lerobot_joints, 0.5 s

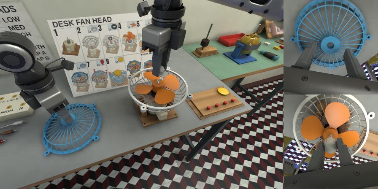R joints 101 20 -82 93 -78 100 -157, 421 -37 198, 0 0 -100, 79 -61 0, 26. L joints 121 67 -125 130 95 -78 20, 331 259 83, 0 0 -100, -63 -78 0, 57. Torso joints 357. Base. Head 2 47. Camera 119 3 410, 68 3 -73, 4 -100 0
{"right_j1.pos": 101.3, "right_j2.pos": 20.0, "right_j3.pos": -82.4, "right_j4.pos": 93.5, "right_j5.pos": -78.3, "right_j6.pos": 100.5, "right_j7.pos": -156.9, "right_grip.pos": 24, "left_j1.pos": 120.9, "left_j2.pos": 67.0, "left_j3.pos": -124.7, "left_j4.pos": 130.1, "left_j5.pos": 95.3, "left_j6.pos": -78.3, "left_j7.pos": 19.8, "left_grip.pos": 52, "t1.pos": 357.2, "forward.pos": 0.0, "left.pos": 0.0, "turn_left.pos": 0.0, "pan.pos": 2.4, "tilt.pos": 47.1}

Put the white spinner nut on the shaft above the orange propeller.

{"right_j1.pos": 98.6, "right_j2.pos": 20.7, "right_j3.pos": -84.8, "right_j4.pos": 95.5, "right_j5.pos": -80.9, "right_j6.pos": 97.3, "right_j7.pos": -156.4, "right_grip.pos": 16, "left_j1.pos": 120.1, "left_j2.pos": 66.9, "left_j3.pos": -125.1, "left_j4.pos": 130.1, "left_j5.pos": 94.3, "left_j6.pos": -77.5, "left_j7.pos": 20.0, "left_grip.pos": 52, "t1.pos": 362.9, "forward.pos": -0.1, "left.pos": 0.0, "turn_left.pos": 0.0, "pan.pos": 2.2, "tilt.pos": 47.0}
